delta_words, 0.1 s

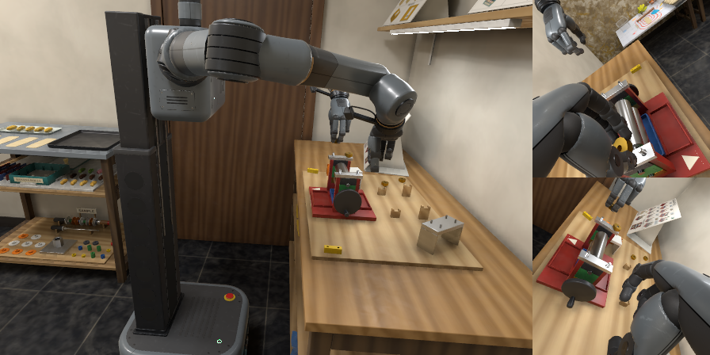R 288 296 839, 1 100 1, 31 -1 95, 28, tips 18 16 108, 27 77 109, 6 44 75, -13 40 66. L 251 309 1176, 0 100 0, -7 0 100, 16, tips 17 -29 123, 25 -59 124, 6 -64 124, -13 -42 57. Base. Camera 1283, 2 37 93, 100 -4 0

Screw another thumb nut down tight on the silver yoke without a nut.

R right 0 close 1t500501500i500499501m500500500r500500500 L left 2 down 16 near 6 ccw 4 close 15t503472489i499511495m500517492r500501500 B500500500
